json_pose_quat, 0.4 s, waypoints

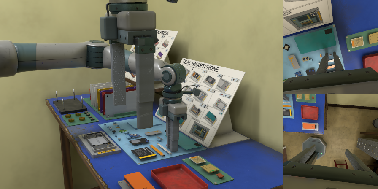R 389 -350 1118, 0 0 -100, 0 -100 0, 128. L 683 90 818, 0 0 -100, -3 -100 0, 21. Base. Camera 219 -871 1285, 33 91 -25, 94 -35 -2
{"right": {"position": [0.389, -0.350, 1.118], "rotation": [0.001, -1.000, 0.000, 0.001], "gripper": 0.128}, "left": {"position": [0.683, 0.090, 0.818], "rotation": [0.000, -1.000, 0.014, 0.001], "gripper": 0.021}, "base": [0.000, 0.000, 0.000]}

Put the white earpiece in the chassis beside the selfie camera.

{"left": {"position": [0.682, 0.090, 0.816], "rotation": [0.000, -1.000, 0.014, -0.001]}}
